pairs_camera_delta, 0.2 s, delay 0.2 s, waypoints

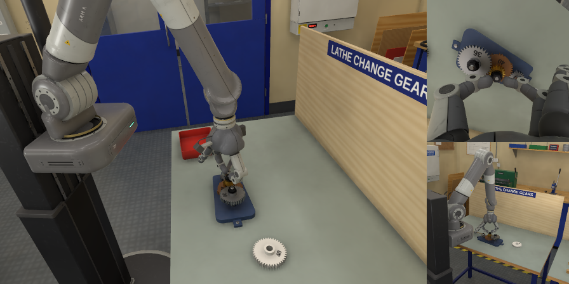R 47 102 873, 9 86 51, -51 -40 76, 19, tips 0 -22 158, 30 120 162, 0 20 161, -30 118 163. Base. Camera 619, -9 -86 -51

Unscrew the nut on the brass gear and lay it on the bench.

position x=+1 y=+0 z=+0 rotation rx=+4.9 ry=+46.3 rz=+27.6 grip=-1 thumb thumb_x=+0 thumb_y=+0 thumb_z=+0 index index_x=+0 index_y=+5 index_z=-4 middle middle_x=+0 middle_y=+1 middle_z=+0 ring ring_x=+0 ring_y=+3 ring_z=-3 | base forward=+0 left=+0 turn_left=+0.0
